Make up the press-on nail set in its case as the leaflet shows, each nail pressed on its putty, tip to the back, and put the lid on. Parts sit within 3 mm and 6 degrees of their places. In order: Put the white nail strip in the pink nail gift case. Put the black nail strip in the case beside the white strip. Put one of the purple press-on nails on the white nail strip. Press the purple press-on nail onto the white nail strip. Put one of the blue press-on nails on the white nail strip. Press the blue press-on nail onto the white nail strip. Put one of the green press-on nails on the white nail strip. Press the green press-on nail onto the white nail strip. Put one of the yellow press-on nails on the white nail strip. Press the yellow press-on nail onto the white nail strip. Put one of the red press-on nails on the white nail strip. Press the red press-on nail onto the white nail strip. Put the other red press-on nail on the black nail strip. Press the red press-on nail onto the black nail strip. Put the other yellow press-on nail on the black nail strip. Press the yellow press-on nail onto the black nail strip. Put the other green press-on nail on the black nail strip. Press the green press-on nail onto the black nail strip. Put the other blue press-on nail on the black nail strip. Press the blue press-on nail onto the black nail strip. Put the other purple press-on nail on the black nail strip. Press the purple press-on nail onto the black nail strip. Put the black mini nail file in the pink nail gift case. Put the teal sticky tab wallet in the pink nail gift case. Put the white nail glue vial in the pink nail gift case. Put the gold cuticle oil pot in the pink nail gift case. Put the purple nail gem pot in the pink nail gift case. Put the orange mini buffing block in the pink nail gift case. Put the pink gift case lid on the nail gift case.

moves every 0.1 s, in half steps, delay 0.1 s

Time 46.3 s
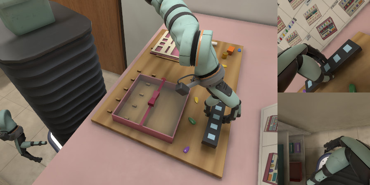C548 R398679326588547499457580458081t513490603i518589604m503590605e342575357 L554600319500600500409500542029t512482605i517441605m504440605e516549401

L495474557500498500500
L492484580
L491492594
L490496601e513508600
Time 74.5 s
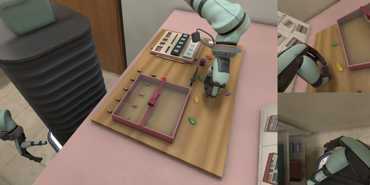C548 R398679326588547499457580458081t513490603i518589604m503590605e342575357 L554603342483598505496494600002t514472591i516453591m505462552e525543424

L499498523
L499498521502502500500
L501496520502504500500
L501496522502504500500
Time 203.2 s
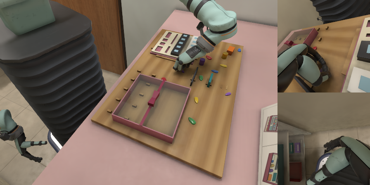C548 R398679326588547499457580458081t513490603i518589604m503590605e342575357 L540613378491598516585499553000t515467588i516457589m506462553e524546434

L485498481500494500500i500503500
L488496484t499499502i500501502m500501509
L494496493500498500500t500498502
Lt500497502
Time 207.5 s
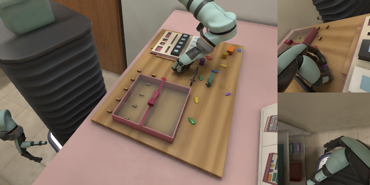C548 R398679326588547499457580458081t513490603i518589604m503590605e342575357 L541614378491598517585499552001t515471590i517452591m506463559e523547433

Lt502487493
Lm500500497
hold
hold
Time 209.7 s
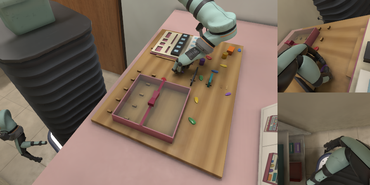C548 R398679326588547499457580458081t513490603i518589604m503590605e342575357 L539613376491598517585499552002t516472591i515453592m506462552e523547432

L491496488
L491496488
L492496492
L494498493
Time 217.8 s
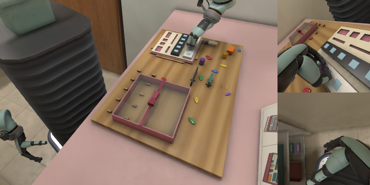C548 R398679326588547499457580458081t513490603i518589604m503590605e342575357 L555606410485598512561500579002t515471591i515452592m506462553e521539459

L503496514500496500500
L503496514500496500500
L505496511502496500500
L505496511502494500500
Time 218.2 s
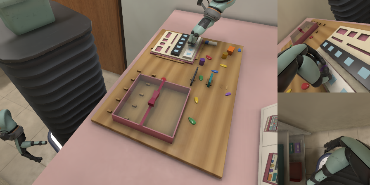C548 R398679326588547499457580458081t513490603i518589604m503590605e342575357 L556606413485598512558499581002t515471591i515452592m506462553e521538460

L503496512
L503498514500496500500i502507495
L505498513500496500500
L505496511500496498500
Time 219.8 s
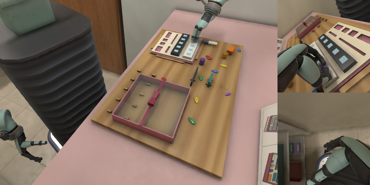C548 R398679326588547499457580458081t513490603i518589604m503590605e342575357 L561606425483598509546500589002t514472591i516453591m506462553e520537464

L502496508502496500500
L501496506
hold
hold
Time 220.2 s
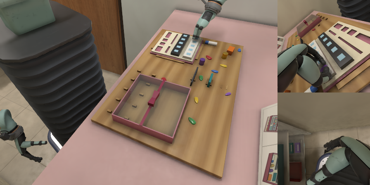C548 R398679326588547499457580458081t513490603i518589604m503590605e342575357 L562606426483598509545499589002t515472591i515453592m506462553e520537465

hold
L498498500
hold
hold
L498498499
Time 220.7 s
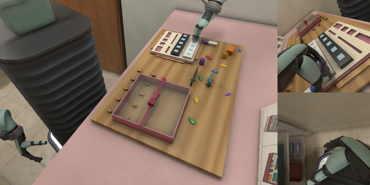C548 R398679326588547499457580458081t513490603i518589604m503590605e342575357 L562606426483598510545499589002t515472591i515453592m506462553e520537465

L498500499500502500500
L500502498
L500502498
hold
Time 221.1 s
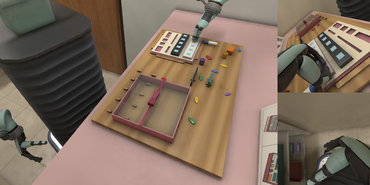C548 R398679326588547499457580458081t513490603i518589604m503590605e342575357 L562607426483598510546499589002t516472591i515453592m506462553e520538464

hold
Lt500494497i501505497
Lt500498499i500502499
Lt500501500i500499500
Lt500502500
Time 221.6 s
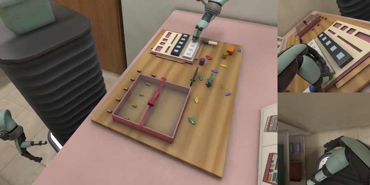C548 R398679326588547499457580458081t513490603i518589604m503590605e342575357 L562607426483598510546499589002t516472591i515452592m506462553e520538464

Lt500503500i500498500
Lt500504500i500497500
Lt500506501i499495500
Lt500502500
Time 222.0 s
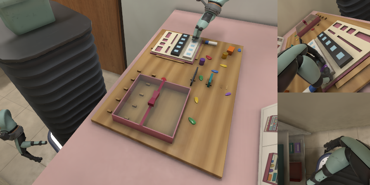C548 R398679326588547499457580458081t513490603i518589604m503590605e342575357 L562608426483598510546499589007t516476591i515449592m506462553e520538464

L498496499i500497500m500501503
Li500498500m500501504
Lt499499500m500501506
Lm500500505
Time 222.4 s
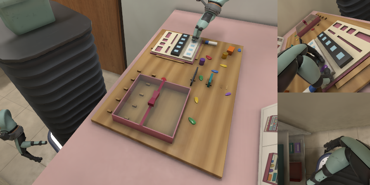C548 R398679326588547499457580458081t513490603i518589604m503590605e342575357 L562608426483598510546499589009t515476591i515446592m506464557e520538464

Lm500500505
L498486499
L500478498
L502478501
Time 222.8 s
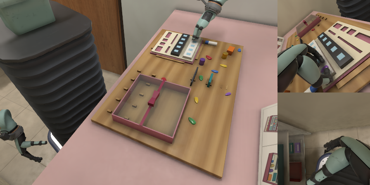C548 R398679326588547499457580458081t513490603i518589604m503590605e342575357 L562606426483598510546499589008t515476591i515445592m506464562e520536465

L507480503
L513488503501500498500
L517494504
L519496504502500500500
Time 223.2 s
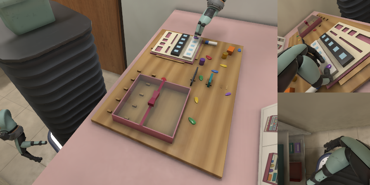C548 R398679326588547499457580458081t513490603i518589604m503590605e342575357 L565603427484598510546498589008t515475591i515445592m506464562e521536463

L517496504504500499500
L511496502
hold
hold
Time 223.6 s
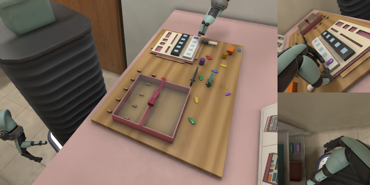C548 R398679326588547499457580458081t513490603i518589604m503590605e342575357 L568603428484598512546497589008t515475591i515445592m506464562e522536460

hold
L492500502
L487502505
L485504508
L485506506498500499500
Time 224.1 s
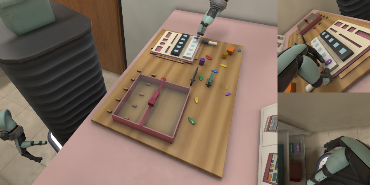C548 R398679326588547499457580458081t513490603i518589604m503590605e342575357 L566604429484598512546497589008t515475591i515445592m506464562e521536462

L490506502e498498509
L496506501
L498506500
L498506499
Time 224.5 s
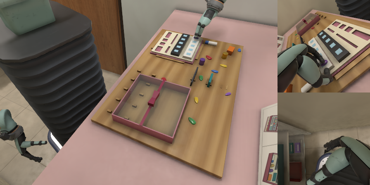C548 R398679326588547499457580458081t513490603i518589604m503590605e342575357 L565606430485598511546497589008t515475591i515446592m506464562e521536463

L498504499
hold
hold
L500506500i499499502
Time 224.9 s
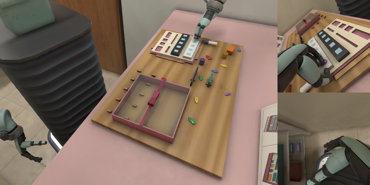C548 R398679326588547499457580458081t513490603i518589604m503590605e342575357 L564607429485598510546498589008t515475591i515447590m506464562e521536463

hold
L499506502i499498503
hold
Li499497503
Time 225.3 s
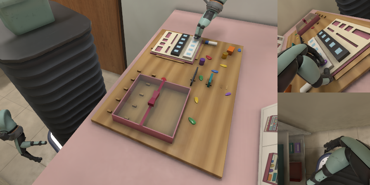C548 R398679326588547499457580458081t513490603i518589604m503590605e342575357 L564607429485598510546498589007t515475591i515447590m506464562e521537462

hold
L499504502i499496504
L499490502
L499474502
L500466500i499497502
L498468499i500501499
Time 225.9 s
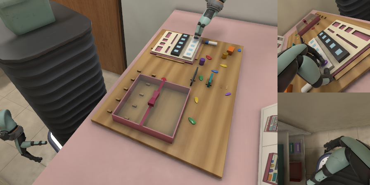C548 R398679326588547499457580458081t513490603i518589604m503590605e342575357 L565604430485598511546497589009t515475591i514444594m506464562e521534465

L495478497i501502498
L498490499
hold
Li500501499
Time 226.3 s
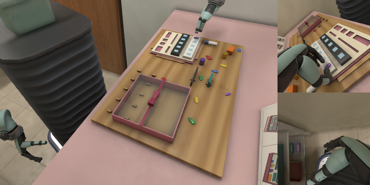C548 R398679326588547499457580458081t513490603i518589604m503590605e342575357 L564601430485598511546497589009t515476591i515445592m506464562e521533466

hold
hold
hold
L500496498
L500496498
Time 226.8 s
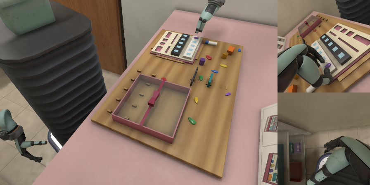C548 R398679326588547499457580458081t513490603i518589604m503590605e342575357 L565601430485598511546497589008t515475591i515446591m506464562e521533466

hold
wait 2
Lt500503503i499496505
Lt500512511i498486512
Lt500524514i498474513
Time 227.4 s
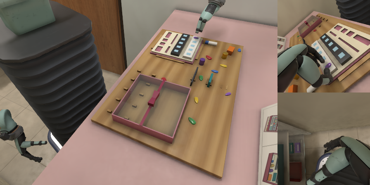C548 R398679326588547499457580458081t513490603i518589604m503590605e342575357 L565601429485598511546497589011t515477593i514443595m506464562e521533466

Lt499527510i499474507
Lt499522503i500481500
Lt499512499i501491498
Lt499506498
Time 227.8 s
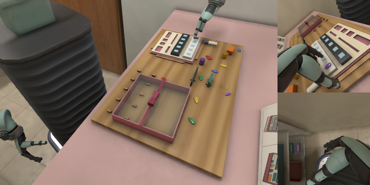C548 R398679326588547499457580458081t513490603i518589604m503590605e342575357 L565601429485598511546497589057t514507604i512412604m506464562e521533466

Lt499503499
L500496498500498500500t499497501i500503501
L509496496500486498500t500492501i500505501
L522498491500474498500t500492501
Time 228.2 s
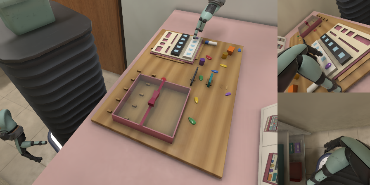C548 R398679326588547499457580458081t513490603i518589604m503590605e342575357 L565600429485598510544497590057t513508604i513413604m506464562e521533466

L534498486499460496500i500505500
L543498484499448494500t500497499i500506500
L550498484498442492500t500497500i500506500
L553496482498438490500t500496500i500506500
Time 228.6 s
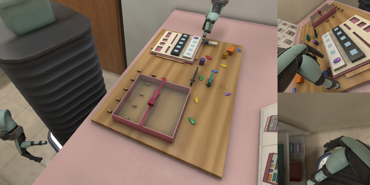C548 R398679326588547499457580458081t513490603i518589604m503590605e342575357 L574601426485599505512497599046t513500604i513421605m506464562e520534466

L553496480500438490500t500494500i500506500
L553498482500438492500i500506500e499490506
L555498479500436492500t500496500i500506500
L553496480502438491500t500496500i500506500
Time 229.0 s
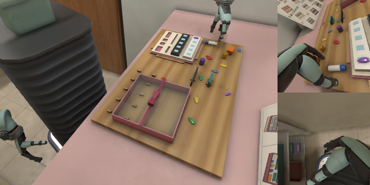C548 R398679326588547499457580458081t513490603i518589604m503590605e342575357 L587601421490599498460498592035t513494604i513429605m506464562e521532466

L551496480502440491500i500506500
L549496480502442491500t500497500i500505500
L543496482504448491500t500496500i500505500
L537496483504456493500t500496500i500505500
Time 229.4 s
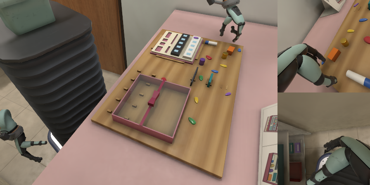C548 R398679326588547499457580458081t513490603i518589604m503590605e342575357 L598601417496600497426498567028t513490604i513436605m506464562e523529463

L532496486503460495500t500496500i500504500
L530498489503464497500t500496500i500504500
L526500490503468497500t500496500i500504500
L524500488503472495500t500495500i500504500
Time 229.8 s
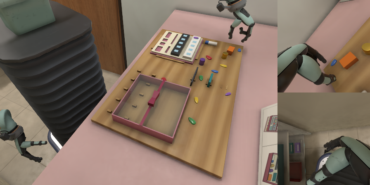C548 R398679326588547499457580458081t513490603i518589604m503590605e342575357 L605602415498600499410499544021t513486604i513441605m506464562e526528457

L518502490503478495500t500495500i500504500
L511506493503484497500t500495500i500504500
L505502497t500496500i500504500
Lt500496500i500504500
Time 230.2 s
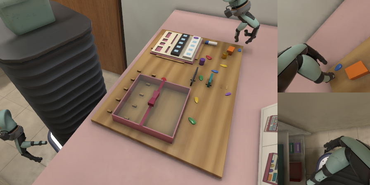C548 R398679326588547499457580458081t513490603i518589604m503590605e342575357 L608603413500600500406500533014t513481605i513445605m506464562e528529453

L498496500t499495500i500504500
Lt499495500i500504500
Lt499495500i500505500
Lt500495500
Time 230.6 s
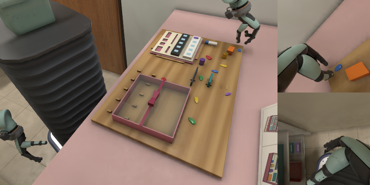C548 R398679326588547499457580458081t513490603i518589604m503590605e342575357 L608604413500600500406500533006t513476605i513450605m506464562e528529453

Lt500495500
Lt500495500
Lt500497499i500504499
Lt501491497i502510497m500500499
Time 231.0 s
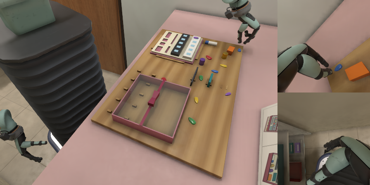C548 R398679326588547499457580458081t513490603i518589604m503590605e342575357 L608604413500600500406500533000t513470605i513453605m506464562e528529453

Lt500498499i500501499m500500501
Lt501494498i501504498m500500499
L498496499t500502501i499496501m500500501
L497500495
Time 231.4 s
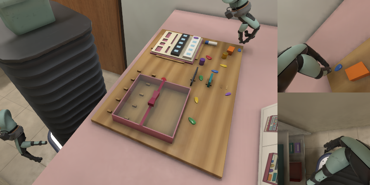C548 R398679326588547499457580458081t513490603i518589604m503590605e342575357 L608604413500600500406500533000t513466603i514456604m506464562e528529453

L494504491
L493504489
L493506489
L494506491500502500500
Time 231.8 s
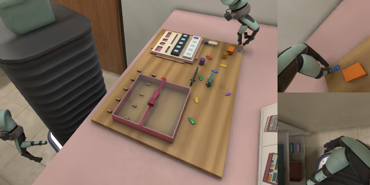C548 R398679326588547499457580458081t513490603i518589604m503590605e342575357 L608605412500600500406500533000t513469604i514453605m506464562e528530452

L494506493
L495506495
L497506497
L498506499
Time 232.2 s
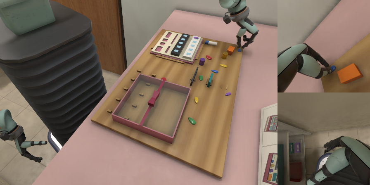C548 R398679326588547499457580458081t513490603i518589604m503590605e342575357 L607607410500600500406500534000t513469604i514453605m506464563e528531450

L498506499
L498504499
L498502499
hold
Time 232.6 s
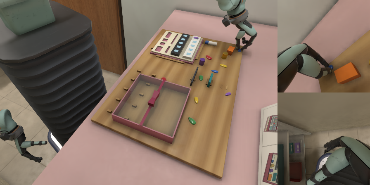C548 R398679326588547499457580458081t513490603i518589604m503590605e342575357 L607609410500600500406500534000t513469604i514453605m506464563e527533449

L498498500
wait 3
L498500500
Lt500499500
Li500499501
hold
hold
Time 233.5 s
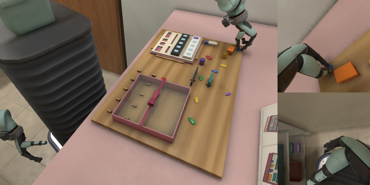C548 R398679326588547499457580458081t513490603i518589604m503590605e342575357 L607610410500600500406500534000t513468604i514453606m506464563e527533449

L496500501500504500500
L493500504500508500500
L490502509500512500500
L488502511500516500500t499501500
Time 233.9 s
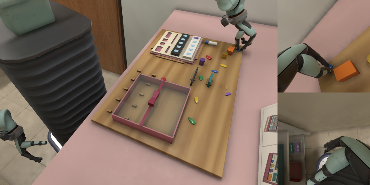C548 R398679326588547499457580458081t513490603i518589604m503590605e342575357 L606610411500600500408500539000t513468604i514452606m506464563e527533451

L484500512500518500500i500500499
L483500514500520500500
L485500514500520500500i500501499
L484500512500520502500
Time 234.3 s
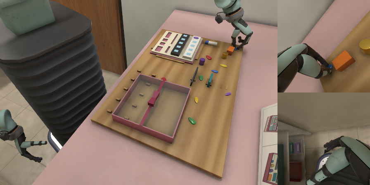C548 R398679326588547499457580458081t513490603i518589604m503590605e342575357 L603610414500600500415500553000t512469604i513452605m506464563e525533455

L484500512500522502500
L482500512500522500500t501495499i501504499m500500499
L482500512500520500500t501493498i501506498m500500497
L484500512498520500500
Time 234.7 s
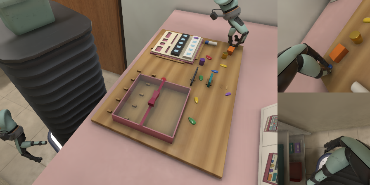C548 R398679326588547499457580458081t513490603i518589604m503590605e342575357 L600610416500600500423500564000t513467604i514453605m506463561e523534459

L485500514500522500500i501506498m500500497
L483500514500522500500t501495498i501505498m500500497
L484500512500520502500i501506498
L484500510500520502500m500500497
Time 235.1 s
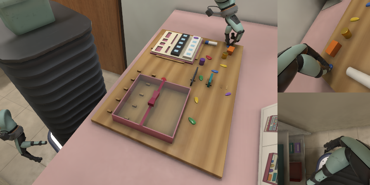C548 R398679326588547499457580458081t513490603i518589604m503590605e342575357 L597610419500600500434500575000t513465603i514455604m506463558e522536461

L483500508500524500500t501494498i501507498
L483500508500526500500m500500497
L484502504500526500500t501495498i501506498
L485502499500526500500t501496499i501505498m500500498
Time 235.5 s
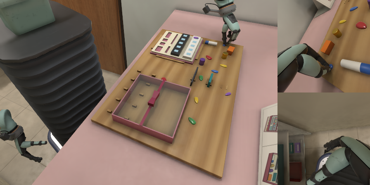C548 R398679326588547499457580458081t513490603i518589604m503590605e342575357 L594610421500600500449501586000t513465603i514455605m506463555e521538462

L485502497500526502500t500497499i500503498m500499499
L486500493500528502500t500498499i500502499
L489500488500526500500t500499500m500500501
L490500484500524500500t501496499i501504499
